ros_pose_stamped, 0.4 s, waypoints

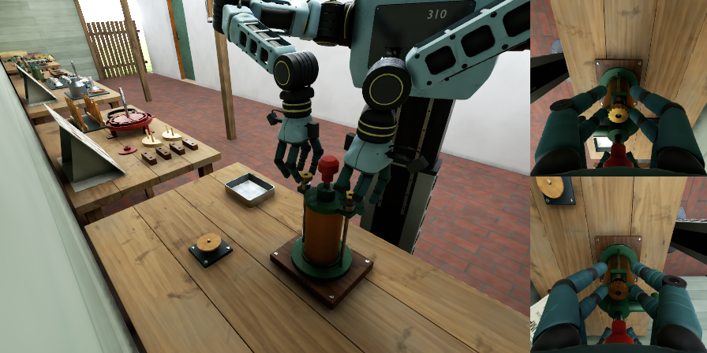R 393 -124 247, 1 7 -100, -99 16 0, 29, tips 19 -23 131, 19 23 132, -19 23 131, -19 -23 131. L 418 30 246, -1 -7 -100, 99 -16 0, 29, tips 19 22 131, 19 -23 131, -19 -23 131, -19 23 131. Base. Camera 871 176 566, -66 -56 -51, -63 78 -4
right_pose: {position: {x: 0.3931, y: -0.1240, z: 0.2468}, orientation: {x: -0.648, y: 0.761, z: 0.024, w: 0.026}}
right_gripper: {position: 0.0295}
right_thumb: {thumb_x: 0.0186, thumb_y: -0.0225, thumb_z: 0.1310}
right_index: {index_x: 0.0186, index_y: 0.0231, index_z: 0.1315}
right_middle: {middle_x: -0.0186, middle_y: 0.0231, middle_z: 0.1312}
right_ring: {ring_x: -0.0186, ring_y: -0.0229, ring_z: 0.1309}
left_pose: {position: {x: 0.4182, y: 0.0299, z: 0.2461}, orientation: {x: 0.762, y: 0.647, z: -0.027, w: 0.022}}
left_gripper: {position: 0.0290}
left_thumb: {thumb_x: 0.0186, thumb_y: 0.0223, thumb_z: 0.1309}
left_index: {index_x: 0.0186, index_y: -0.0229, index_z: 0.1311}
left_middle: {middle_x: -0.0186, middle_y: -0.0231, middle_z: 0.1311}
left_ring: {ring_x: -0.0186, ring_y: 0.0229, ring_z: 0.1311}
base: {forward: 0.0000, left: 0.0000, turn_left: 0.000}

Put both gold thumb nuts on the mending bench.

right_pose: {position: {x: 0.4025, y: -0.1225, z: 0.2468}, orientation: {x: -0.823, y: 0.567, z: 0.030, w: 0.019}}
right_gripper: {position: 0.0126}
right_thumb: {thumb_x: 0.0186, thumb_y: -0.0150, thumb_z: 0.1300}
right_index: {index_x: 0.0186, index_y: 0.0138, index_z: 0.1295}
right_middle: {middle_x: -0.0186, middle_y: 0.0132, middle_z: 0.1300}
right_ring: {ring_x: -0.0186, ring_y: -0.0144, ring_z: 0.1298}
left_pose: {position: {x: 0.4078, y: 0.0285, z: 0.2459}, orientation: {x: 0.570, y: 0.821, z: -0.020, w: 0.028}}
left_gripper: {position: 0.0122}
left_thumb: {thumb_x: 0.0186, thumb_y: 0.0147, thumb_z: 0.1299}
left_index: {index_x: 0.0186, index_y: -0.0138, index_z: 0.1291}
left_middle: {middle_x: -0.0186, middle_y: -0.0155, middle_z: 0.1295}
left_ring: {ring_x: -0.0186, ring_y: 0.0141, ring_z: 0.1289}
base: {forward: 0.0001, left: 0.0001, turn_left: 0.000}
